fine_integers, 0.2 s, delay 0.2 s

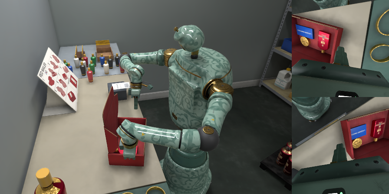R 378 -81 120, 13 24 -96, 41 87 28, 0. L 526 254 121, -12 -25 -96, 42 86 -28, 0. Base. Camera 731 879 875, -33 -76 -56, -92 39 1
37762,-8109,11969,6745,29659,4138,0,52587,25396,12110,-6873,-29683,4256,0,0,0,0

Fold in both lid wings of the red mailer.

38030,-5141,5468,6826,29954,3171,0,52183,24422,5341,-6943,-29951,3225,14,2,2,1
